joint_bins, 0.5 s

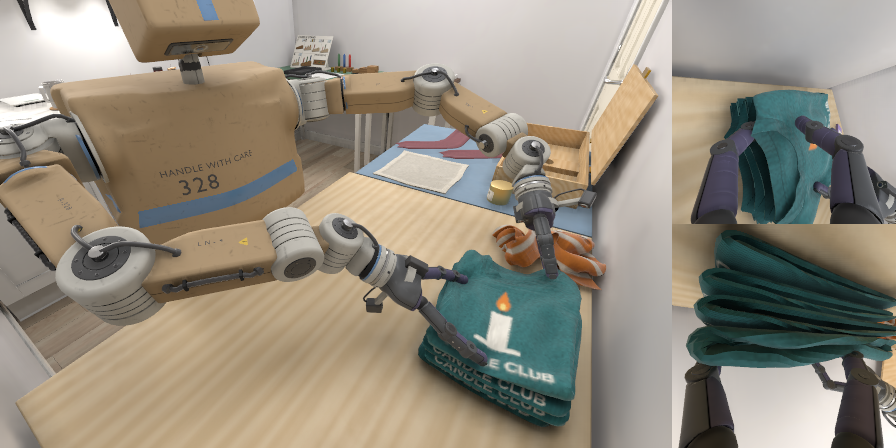R joints 80 -2 -81 70 -26 -37 0, 589 131 80, 70 54 -47, -61 79 1, 126, tips 0 -75 146, 0 74 147. L joints 105 46 -123 65 -5 32 -116, 649 290 98, 58 -64 -50, -6 -65 76, 25, tips 0 21 146, 0 -20 146. Torso joints 370. Base. Camera 688 -228 468, -61 55 -57, 68 74 -1

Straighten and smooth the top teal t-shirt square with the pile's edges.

128 128 128 128 128 128 128 255 128 128 128 128 128 128 131 131 127 129 127 130 127 81 128 132 128 128 124 128 128 128 128 128
